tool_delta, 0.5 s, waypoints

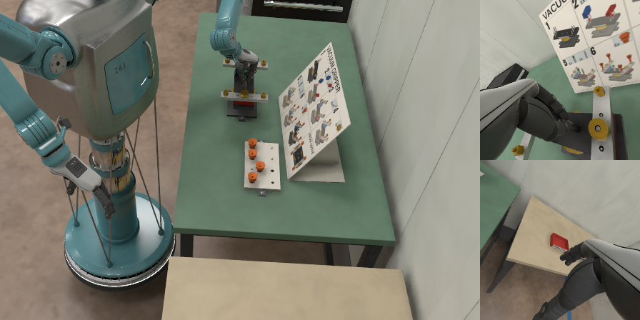R -275 1045 833, 0 100 0, 88 0 -47, 96, tips 15 -12 123, 21 106 124, 4 106 125. L 117 1202 1538, 0 100 0, -76 0 -65, 3, tips 15 -38 124, 21 -53 125, 3 -58 126. Base. Camera 2198, 6 72 69, 100 -8 0

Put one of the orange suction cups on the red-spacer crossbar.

R500500500 L521513457500500500534t500520501i500479501m501482500 B500500500
